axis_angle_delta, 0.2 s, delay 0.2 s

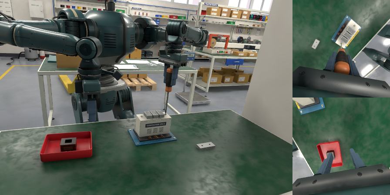R 418 -305 183, 0 0 -100, 94 -35 0, 52. L 436 39 253, 0 0 -100, -100 -3 0, 29. Base. Camera 960 -567 470, -69 63 -35, 65 75 8

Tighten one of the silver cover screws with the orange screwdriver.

right position: 0.0 0.0 0.0; rotation: -0.50 0.73 -0.47 0.1
left position: 0.0 0.0 0.1; rotation: 0.01 0.00 1.00 54.2; gripper: 0.1
base: 0.0 0.0 0.0
